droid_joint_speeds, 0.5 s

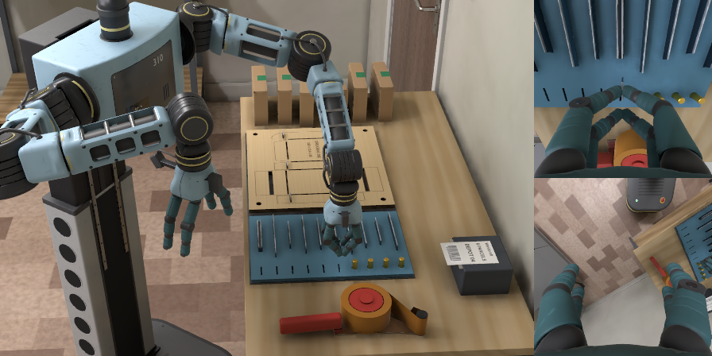R joints 118 60 -101 109 -73 98 138, 438 -256 1168, 0 0 -100, 0 100 0, 112, tips 19 -66 131, 19 66 131, -19 66 131, -19 -66 131. L joints 78 29 -106 77 -96 66 85, 521 149 867, 1 0 -100, 83 56 1, 0, tips 19 5 130, 19 -7 131, -19 -6 130, -19 4 130. Torso joints 782. Base. Camera 1151 -1137 2056, -44 69 -57, 85 53 -2

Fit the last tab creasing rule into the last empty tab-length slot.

[0.00, 0.00, 0.00, 0.00, 0.00, 0.00, 0.00, 0.00, 0.000, 0.000, 0.000, 0.000, 0.000, 0.000, 0.000, 0.000, 0.000, 0.000, 0.000, 0.000, 0.05, 0.79, -0.11, 0.60, -0.14, -0.09, -0.16, 1.00, 0.000, 0.000, 0.000, 0.000, 0.000, 0.000, 0.000, 0.000, 0.000, 0.000, 0.000, 0.000, 0.000, 0.000, 0.000, 0.000]
